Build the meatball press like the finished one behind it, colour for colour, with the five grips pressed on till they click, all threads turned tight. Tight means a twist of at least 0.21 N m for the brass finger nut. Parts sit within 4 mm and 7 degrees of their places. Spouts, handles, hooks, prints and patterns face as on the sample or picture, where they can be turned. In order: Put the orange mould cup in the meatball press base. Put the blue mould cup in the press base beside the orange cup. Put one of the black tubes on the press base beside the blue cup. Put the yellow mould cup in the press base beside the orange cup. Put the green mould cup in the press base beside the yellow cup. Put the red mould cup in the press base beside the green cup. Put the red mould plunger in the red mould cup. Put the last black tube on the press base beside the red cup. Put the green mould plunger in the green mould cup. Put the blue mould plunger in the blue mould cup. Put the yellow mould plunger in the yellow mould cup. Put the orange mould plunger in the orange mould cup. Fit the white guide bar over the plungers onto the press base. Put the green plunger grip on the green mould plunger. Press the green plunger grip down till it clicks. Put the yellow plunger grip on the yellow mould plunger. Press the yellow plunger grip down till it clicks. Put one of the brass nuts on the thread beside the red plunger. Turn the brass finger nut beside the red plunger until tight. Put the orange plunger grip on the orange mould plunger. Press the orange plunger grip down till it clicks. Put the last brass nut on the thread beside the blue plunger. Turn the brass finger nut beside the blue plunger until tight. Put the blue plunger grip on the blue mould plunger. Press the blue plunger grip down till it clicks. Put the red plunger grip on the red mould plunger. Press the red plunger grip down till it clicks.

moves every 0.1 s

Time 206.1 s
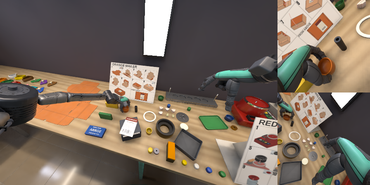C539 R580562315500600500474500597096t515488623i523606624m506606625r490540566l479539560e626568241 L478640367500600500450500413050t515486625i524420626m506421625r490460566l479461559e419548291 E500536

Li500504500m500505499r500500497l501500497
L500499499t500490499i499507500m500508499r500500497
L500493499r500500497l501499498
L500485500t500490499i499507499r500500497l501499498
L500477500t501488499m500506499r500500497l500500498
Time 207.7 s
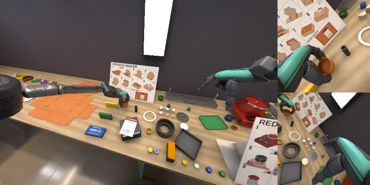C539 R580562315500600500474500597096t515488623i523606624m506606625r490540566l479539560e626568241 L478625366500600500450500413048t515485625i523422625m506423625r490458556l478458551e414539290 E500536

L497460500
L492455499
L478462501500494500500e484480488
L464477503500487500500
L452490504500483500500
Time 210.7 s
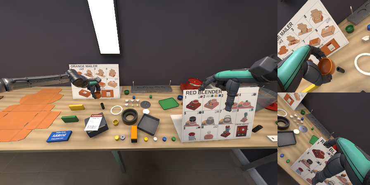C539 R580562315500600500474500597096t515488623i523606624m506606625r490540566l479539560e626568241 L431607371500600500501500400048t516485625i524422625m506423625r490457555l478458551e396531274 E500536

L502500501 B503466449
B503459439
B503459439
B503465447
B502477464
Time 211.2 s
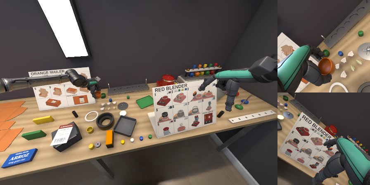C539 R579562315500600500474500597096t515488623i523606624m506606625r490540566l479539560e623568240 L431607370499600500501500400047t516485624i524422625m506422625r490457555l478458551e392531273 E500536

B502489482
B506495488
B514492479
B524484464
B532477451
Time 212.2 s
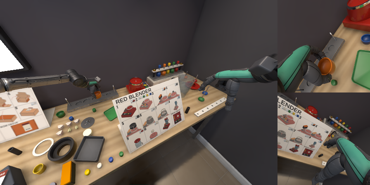C539 R580562315500600500474500597096t515488623i523606624m506606625r490540566l479539560e625568240 L431607370500600500501500400047t515485624i524422625m506422625r490457555l478458551e395531273 E500536

B511492481
hold
hold
hold
hold
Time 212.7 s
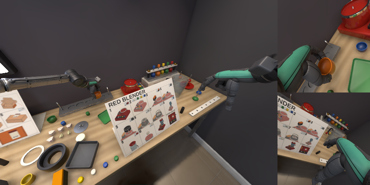C539 R580562315500600500474500597096t515488623i523606624m506606625r490540566l479539560e626568242 L431607371500600500501500400047t515485624i524422625m506422625r490457556l478458551e395531274 E500536

hold
Lt499488499i500505500
hold
hold
hold
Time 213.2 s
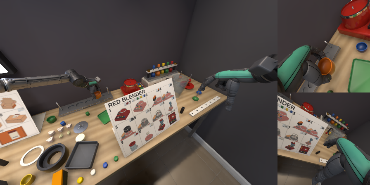C539 R580562315500600500474500597096t515488623i523606624m506606625r490540566l479539560e626568241 L431607370500600500501500400047t514485625i524422626m506422625r490457556l478458551e395531274 E500536

hold
L491504501500497500500
L481508503500493500500
L468513504500489500500t502488498i499505499m500507498
L460516506500487500500
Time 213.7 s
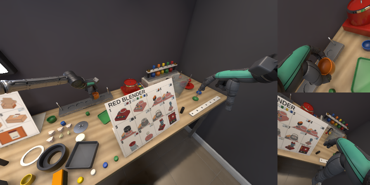C539 R580562315500600500474500597096t515488623i523606624m506606625r490540566l479539560e626568241 L426609371500600500507500400047t514485625i524422626m506422625r490457556l478458551e394533273 E500536

L454519506500485500500
L452520506500484500500e502506503
L452520507500484500500
L453518507500484500500
L456519506500484500500
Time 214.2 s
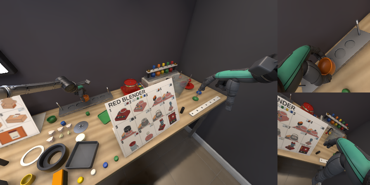C539 R580562315500600500474500597096t515488623i523606624m506606625r490540566l479539560e626568241 L401620375501600500535499406047t515485624i524422625m506423625r490457556l478458551e395537275 E500536

L458517506500485501500
L467514505500489501500
L477509503501492501500
L489504501501496500500
L496501500
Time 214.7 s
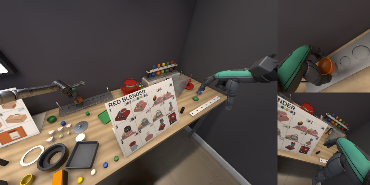C539 R580562315500600500474500597096t515488623i523606624m506606625r490540566l479539560e626568241 L387626376500600500551500414047t515485624i524422625m506423625r490457556l478458551e398543277 E500536

hold
hold
hold
L499507500
L498514500
L497518499
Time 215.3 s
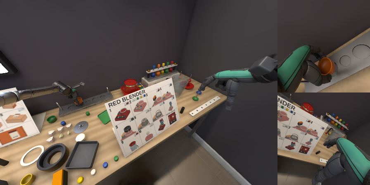C539 R580562315500600500474500597096t515488623i523606624m506606625r490540566l479539560e626568241 L386629377500600500551500414047t515485624i524422625m506423625r490457556l478458551e399544278 E500536

L498514499
L499508500
hold
hold
hold
hold
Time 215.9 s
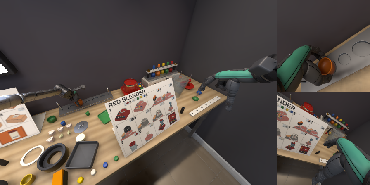C539 R580562315500600500474500597096t515488623i523606624m506606625r490540566l479539560e626568241 L386633376500600500551500414047t515485624i524422625m506423625r490457556l478458551e400547279 E500536

hold
L500501499
L500502499
L500504499
L500505500
L500506500
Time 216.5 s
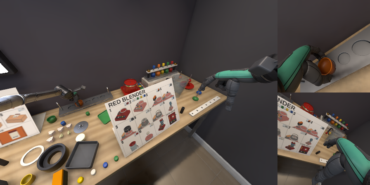C539 R580562315500600500474500597096t515488623i523606624m506606625r490540566l479539560e626568241 L385635376500600500551500414047t515485624i524422625m506423625r490457556l478458551e401547279 E500536

L500506500
hold
hold
hold
Lt500491499i499504500m500504499
Lt500497500i500501500m500502500
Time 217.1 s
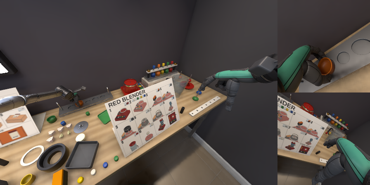C539 R580562315500600500474500597096t515488623i523606624m506606625r490540566l479539560e626568241 L385636376500600500551500414048t515485624i524422625m506422625r490457556l478458551e401548279 E500536

Lt500501500i500499500m500499500
Lt500501500i500499500m500499500
Lt500502500i500498500m500498500
Lt500502500i500498500m500498500
Lt500506500i500495500m500494500r500501501l500501501
Lt500510500i500493500m500491500r500501502
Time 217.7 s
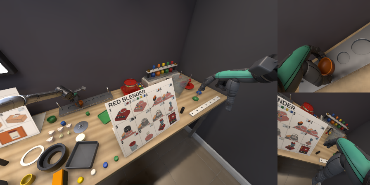C539 R580562315500600500474500597096t515488623i523606624m506606625r490540566l479539560e626568241 L385636376500600500551500414055t515489624i524418626m506419625r490457556l478458551e401548279 E500536

Lt500507500i500494500r500502506l501502505
L500500500t500503500m500494500r500501504l501501504
L500499500r500501506l501501506
L500493500t500499500r500501505e499493501
L500485500r500502503l501501503
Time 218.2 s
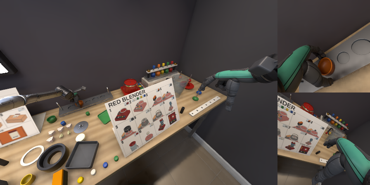C539 R580562315500600500474500597096t515488623i523606624m506606625r490540566l479539560e626568241 L386635376500600500551500414069t515495624i524412626m506410625r490459564l479461558e401547279 E500536

L500481500m500501500r500500502l500500502
L502483499t500497500i500502500m500503500r500500501l500500501
L510488501500502500500t500496500i500504500m500505500
L522493502500504500500m500505500
L536494504500507500500t500496500m500502500
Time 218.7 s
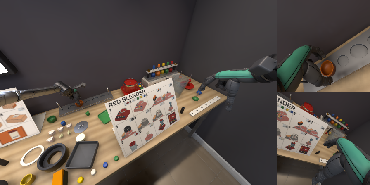C539 R580562315500600500474500597096t515488623i523606624m506606625r490540566l479539560e626568241 L389628377500600500549500413062t515491624i524415626m506414625r490460566l479461560e399543278 E500536

L546492505500509500500t500499500m500502500
L552492505499510500500m500501500e508491508
L553493505499510500500e511490510
L554495505500510500500
L554498505500510500500
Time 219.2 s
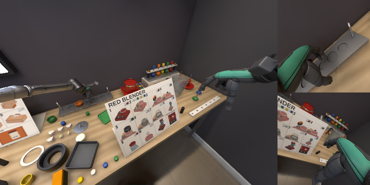C539 R580562315500600500474500597096t515488623i523606624m506606625r490540566l479539560e626568241 L414625379500600500534500406059t515490624i524416626m506416625r490460566l479461560e403540282 E500536

L554499505500510500500
L554500506500510500500
L554500505500510500500e520500514
L554500505500510500500e522499514
L554499505500510500500e523499513
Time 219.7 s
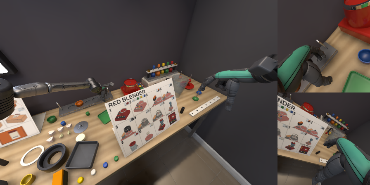C539 R580562315500600500474500597096t515488623i523606624m506606625r490540566l479539560e626568241 L438625382499600500519500402059t515490624i524416626m506416625r490460566l479461560e412540288 E500536

L554499506500511499500e524503513
L552499506500510499500e525504512
L548500505500509500500e525503510
L538500503500507500500
L527500502500505500500
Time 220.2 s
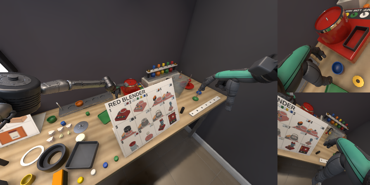C539 R580562315500600500474500597096t515488623i523606624m506606625r490540566l479539560e626568241 L465625385500600500501500400059t515490624i524416626m506416625r490460566l479461560e424541294 E500536

L513500501
hold
L499500500
hold
hold
L500510499501501500500
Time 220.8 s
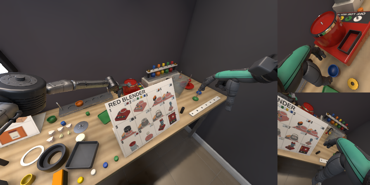C539 R580562315500600500474500597096t515488623i523606624m506606625r490540566l479539560e626568241 L469625385500600500499500400059t515490624i524416626m506416625r490460566l479461560e426542295 E500536

L499521498
L499529497
L499527499
L500525499
L500520500
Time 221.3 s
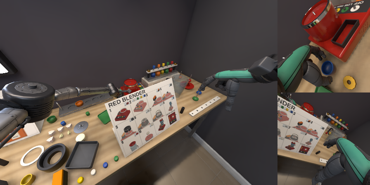C539 R580562315500600500474500597096t515488623i523606624m506606625r490540566l479539560e626568241 L469637384500600500498500400059t515490624i524416626m506416625r490460566l479461560e429549295 E500536

L500512500
hold
hold
Lt500498500i500502500m500503500
Lt500492500i500508500m500508500
Lt500488500i500512500m500512500
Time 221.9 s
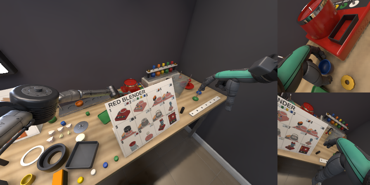C539 R580562315500600500474500597096t515488623i523606624m506606625r490540566l479539560e626568241 L469640384500600500498500400054t515488624i524419626m506419625r490460566l479461560e430551295 E500536

Lt500489500i500511500m500511500
Lt500498500i500502500m500501500
Lt500494499i499502499m500501499r500500498l500500498
Lt501489498i499504499m500503498r500500497l501500497
Lr500500497
L500499500t501489498i500507499m500506499r500500497l501499497e501496501
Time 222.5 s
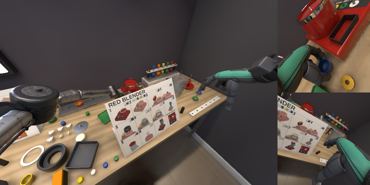C539 R580562315500600500474500597096t515488623i523606624m506606625r490540566l479539560e626568241 L468640384500600500498500400040t515480624i524425625m506426625r490460563l479461557e430551295 E500536

L500493499r500500497
L501486500i499507499r500500497l500500498
L500477500r500500497l500500498
L500473499
L500472499r500499498l500499498
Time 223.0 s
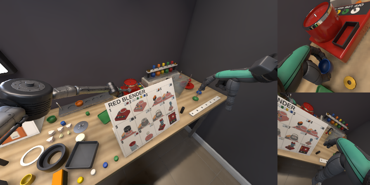C539 R580562315500600500474500597096t515488623i523606624m506606625r490540566l479539560e626568241 L469632384500600501499501400039t515480624i524426625m506427625r490460559l479460553e427546295 E500536

L500477500
L500486500
Lr500499499l500499499
hold
hold
L490495498500498500500t500489498r499499499e494493498
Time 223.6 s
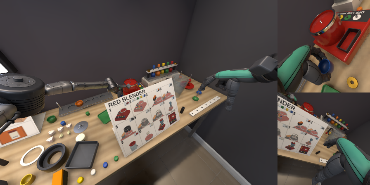C539 R580562315500600500474500597096t515488623i523606624m506606625r490540566l479539560e626568241 L468626384500600500498500400039t515480624i524426625m506427625r490458557l478458552e425543294 E500536

L477490496500496500500
L462483494500494500500
L453480492499493500500
L448478492500492499500e466485481
L447479492500491499500e469486481
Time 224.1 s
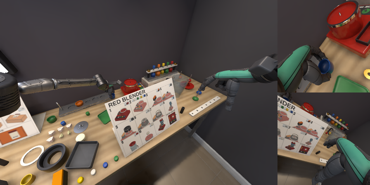C539 R580562315500600500474500597096t515488623i523606624m506606625r490540566l479539560e626568241 L451619381500600500509500400039t515480624i524426625m506427625r490458556l478458551e413537289 E500536

L446484491500491500500e472489481
L444489491499491500500e474493480
L443495491499491500500
L443498491499491500500
L443500491500490500500
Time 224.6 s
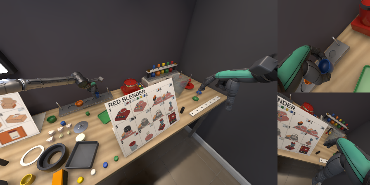C539 R580562315500600500474500597096t515488623i523606624m506606625r490540566l479539560e626568241 L423614377501600500524500403039t515480624i524426625m506427625r490458556l478458551e400534279 E500536

L443501491500490501500
L443505491500491501500e487502486
L444509491500491500500e490502489
L445515492500491500500
L447522492500491500500
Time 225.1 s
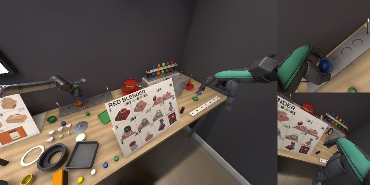C539 R580562315500600500474500597096t515488623i523606624m506606625r490540566l479539560e626568241 L395618372500600500540500408039t515480624i524426625m506427625r490458556l478458551e393536272 E500536

L450524492500492500500
L454523493500492500500
L462518494500494501500
L473512496500495501500
L486506498
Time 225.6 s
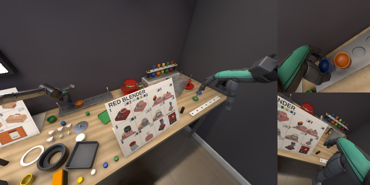C539 R580562315500600500474500597096t515488623i523606624m506606625r490540566l479539560e626568241 L375627369500600500549500413039t515480624i524426625m506427625r490458556l478458551e393543271 E500536

hold
hold
L501499500
hold
hold
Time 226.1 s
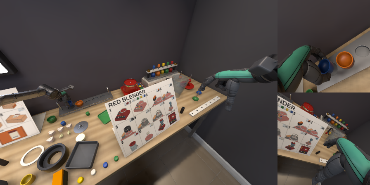C539 R580562315500600500474500597096t515488623i523606624m506606625r490540566l479539560e626568241 L373628369500600500551500414039t515480624i524426625m506427625r490458556l478458551e393543271 E500536

L500505499
L500511499
L501514499
L501511500
hold
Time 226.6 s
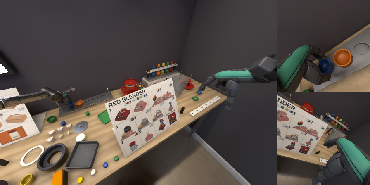C539 R580562315500600500474500597096t515488623i523606624m506606625r490540566l479539560e626568241 L373633369500600500551500414039t515480624i524426625m506427625r490458556l478458551e394545272 E500536

L500502500
hold
hold
hold
L499500500501500499500t502489498r500499499
L499501500
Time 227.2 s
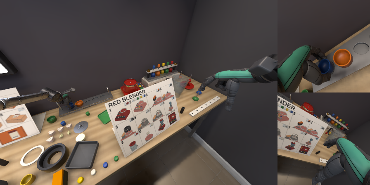C539 R580562315500600500474500597096t515488623i523606624m506606625r490540566l479539560e626568241 L373633369500600500551500414039t515480624i524426625m506427625r490458556l478458551e394546273 E500536

L499503500e502499503
L500504500
L500505500
L501506500
L501504500
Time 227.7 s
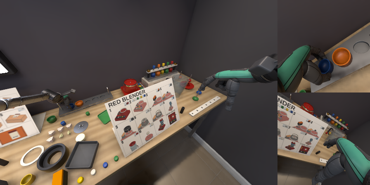C539 R580562315500600500474500597096t515488623i523606624m506606625r490540566l479539560e626568241 L373635369501600501551500414039t516480624i524426625m506427625r490457556l478458551e395546274 E500536

hold
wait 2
Lt500495499i500503499m500503499
Lt499500500i500501500m500501500
Lt500501500i500499500m500499500
Lt500501500i500498500m500498500
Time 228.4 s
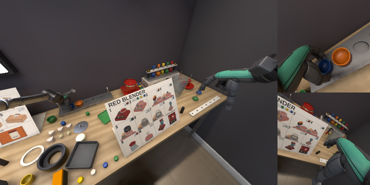C539 R580562315500600500474500597096t515488623i523606624m506606625r490540566l479539560e626568241 L373636369501600501551500414041t516482624i524425625m506426625r490457556l478458551e395546274 E500536

Lt500502500i500497500m500497500
Lt500503500i500497500m500497500
Lt500510500i500492500m500490500r500501504l501502502
Lt500511500m500489500l501502503
Lt499510500m500490500r500502507l500502506
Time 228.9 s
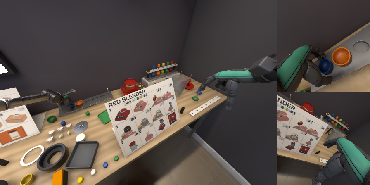C539 R580562315500600500474500597096t515488623i523606624m506606625r490540566l479539560e626568241 L373636369501600501551500414060t516491624i524417625m506416625r490458559l479460554e395546274 E500536

Lt499506500m500494500
L500497500r500499503
L500489500t500499500m500500501r500500503l501500503
L499483500t500494500i500502500m500502500l501500502
L500481500t500489500i499504500m500505500r500501500l501500500
